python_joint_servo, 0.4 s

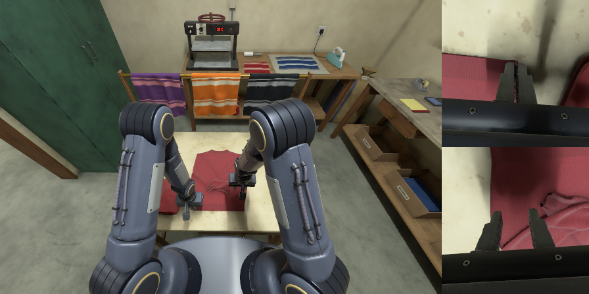R joints -40 53 -29 117 10 15 11, 404 -88 878, 11 1 -99, 2 100 1, 33. L joints -23 57 -20 126 -17 2 28, 333 129 817, 0 -5 -100, 1 100 -5, 3. Torso joints 591. Base. Head 0 50. Camera 50 0 1600, 64 0 -77, 0 -100 0
right.servo_j([-0.700, 0.930, -0.511, 2.044, 0.182, 0.261, 0.193])
right.gripper.move(0.033)
left.servo_j([-0.402, 1.000, -0.342, 2.199, -0.292, 0.033, 0.484])
left.gripper.move(0.003)
torso.move(0.591)
base.move(0.000, 0.000, 0.000)
head.move(0.000, 0.872)

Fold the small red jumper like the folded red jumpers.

right.servo_j([-0.816, 1.052, -0.576, 1.840, 0.198, 0.338, 0.294])
left.gripper.move(0.005)
head.move(0.002, 0.871)
